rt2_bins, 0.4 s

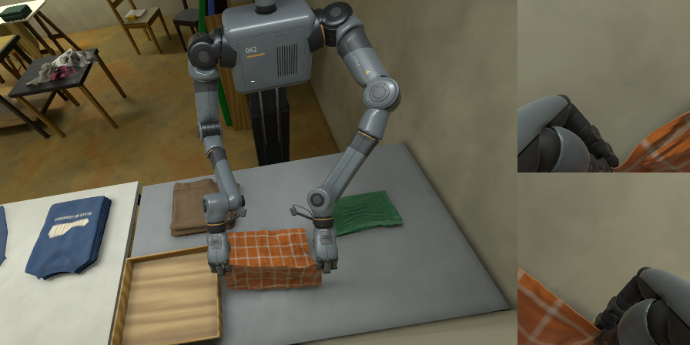R 668 -280 180, 33 -4 -94, 93 -12 33, 0, tips 14 46 122, 24 53 126, 6 54 127, -13 48 121. L 717 23 186, 35 -4 -94, -93 11 -35, 0, tips 13 -45 123, 24 -49 125, 6 -55 127, -13 -48 121. Base. Camera 873 -119 999, -57 0 -82, 16 98 -10

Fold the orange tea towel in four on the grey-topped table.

0 108 130 120 128 136 128 255 128 128 128 128 128 128 128 128 128 128 128 128 108 129 121 128 135 128 255 128 128 128 128 128 128 128 128 128 128 128 128 128 128 128
